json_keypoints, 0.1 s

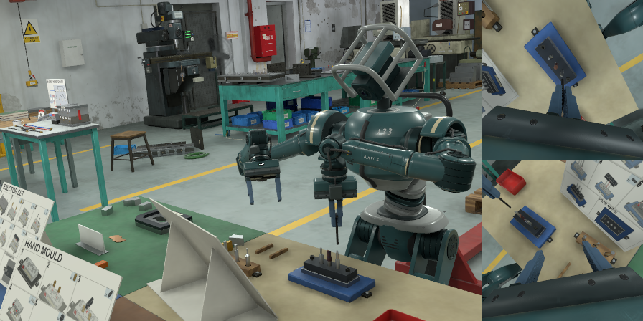R 421 -173 209, 39 48 -79, 77 -64 -1, 74. L 427 99 192, 0 0 -100, -65 76 0, 5. Base. Camera 1513 945 703, -65 -72 -23, -73 68 -9
{"right": {"points": [374.6, -230.1, 303.3, 385.0, -142.8, 209.1, 457.2, -203.2, 208.1]}, "left": {"points": [426.7, 99.4, 311.8, 418.5, 109.0, 191.8, 434.9, 89.8, 191.8]}, "base": [0.0, 0.0, 0.000]}

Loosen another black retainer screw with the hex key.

{"right": {"points": [374.7, -230.1, 303.2, 385.1, -142.7, 209.0, 457.3, -203.1, 208.0]}, "left": {"points": [426.7, 117.5, 304.2, 424.1, 128.0, 184.2, 429.1, 108.5, 184.1]}}
